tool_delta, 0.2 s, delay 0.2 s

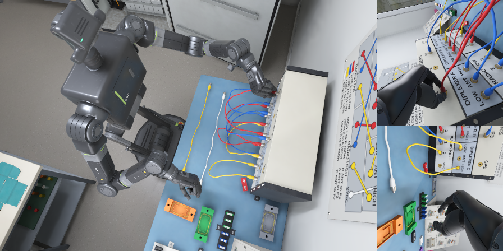R -98 989 45, 13 64 -75, 98 0 17, 12, tips 14 28 124, 15 66 125, 6 43 74, -10 40 66, -22 39 59. L 244 863 441, 87 44 -23, 24 2 97, 2, tips 15 -35 124, 16 -59 125, 6 -45 63, -10 -43 56, -22 -41 51. Base. Camera 1150, -11 93 34, 99 12 0

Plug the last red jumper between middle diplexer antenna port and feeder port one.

R500501501500500500499t500501500i500500500m500500500r500500500l500500500 L497501487500504500508t500507500i500493500m500500502r500501501l500501501 B500500500
